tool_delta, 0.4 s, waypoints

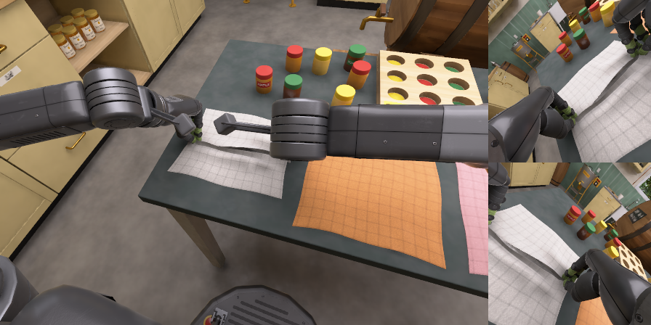R 61 421 301, 0 100 1, 20 0 98, 0, tips 15 42 122, 23 53 127, 4 56 125, -13 48 122, -28 50 109. L -135 421 354, 1 100 1, -45 1 -89, 0, tips 13 -41 123, 22 -49 125, 3 -53 125, -12 -47 122, -27 -49 109. Base. Head 20 48. Camera 438, -4 83 55, 100 5 0

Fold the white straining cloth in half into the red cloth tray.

R501499500501500500500t504526488i496478490m501492496r500499500l500499500 L498501498499500500500t506474488i497519492m501509496r500500500l500500500 B500500500 E500500
